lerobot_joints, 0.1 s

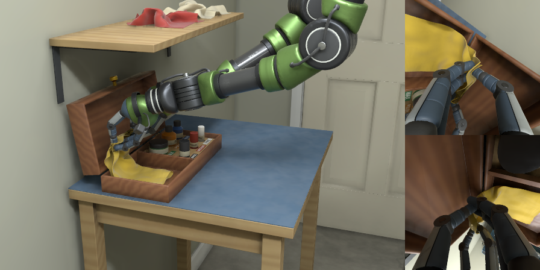R joints -30 25 35 -144 -26 -13, 675 94 113, 59 37 -72, -78 3 -62, 0, tips 0 0 143, 12 -1 146, -12 7 148. L joints -7 8 64 -97 -20 -61, 674 190 117, 61 -4 -79, 73 39 55, 0, tips 0 6 145, 12 -5 147, -12 -6 147. Torso joints 839. Base. Camera 92 1270 559, 30 -90 -33, -95 -31 0
{"right_j1.pos": -30.1, "right_j2.pos": 25.0, "right_j3.pos": 34.6, "right_j4.pos": -144.1, "right_j5.pos": -25.7, "right_j6.pos": -12.8, "right_grip.pos": 0, "right_thumb_x.pos": 0.0, "right_thumb_y.pos": 0.4, "right_thumb_z.pos": 142.9, "right_index_x.pos": 11.5, "right_index_y.pos": -1.1, "right_index_z.pos": 146.0, "right_middle_x.pos": -11.5, "right_middle_y.pos": 7.4, "right_middle_z.pos": 147.8, "left_j1.pos": -7.1, "left_j2.pos": 8.3, "left_j3.pos": 63.9, "left_j4.pos": -97.3, "left_j5.pos": -19.9, "left_j6.pos": -60.6, "left_grip.pos": 0, "left_thumb_x.pos": 0.0, "left_thumb_y.pos": 6.0, "left_thumb_z.pos": 145.4, "left_index_x.pos": 11.5, "left_index_y.pos": -4.8, "left_index_z.pos": 146.9, "left_middle_x.pos": -11.5, "left_middle_y.pos": -5.7, "left_middle_z.pos": 147.2, "t1.pos": 839.0, "forward.pos": 0.0, "left.pos": 0.0, "turn_left.pos": 0.0}

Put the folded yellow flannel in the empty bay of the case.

{"right_j1.pos": -30.1, "right_j2.pos": 24.5, "right_j3.pos": 36.0, "right_j4.pos": -141.8, "right_j5.pos": -24.1, "right_j6.pos": -14.6, "right_grip.pos": 0, "right_thumb_x.pos": 0.0, "right_thumb_y.pos": 8.6, "right_thumb_z.pos": 138.8, "right_index_x.pos": 11.5, "right_index_y.pos": -9.9, "right_index_z.pos": 141.7, "right_middle_x.pos": -11.5, "right_middle_y.pos": -5.6, "right_middle_z.pos": 141.8, "left_j1.pos": -7.1, "left_j2.pos": 7.8, "left_j3.pos": 65.0, "left_j4.pos": -92.6, "left_j5.pos": -19.7, "left_j6.pos": -65.7, "left_grip.pos": 0, "left_thumb_x.pos": 0.0, "left_thumb_y.pos": -22.5, "left_thumb_z.pos": 126.9, "left_index_x.pos": 11.5, "left_index_y.pos": 18.7, "left_index_z.pos": 133.6, "left_middle_x.pos": -11.5, "left_middle_y.pos": 18.6, "left_middle_z.pos": 133.3, "t1.pos": 839.0, "forward.pos": 0.0, "left.pos": 0.0, "turn_left.pos": 0.0}
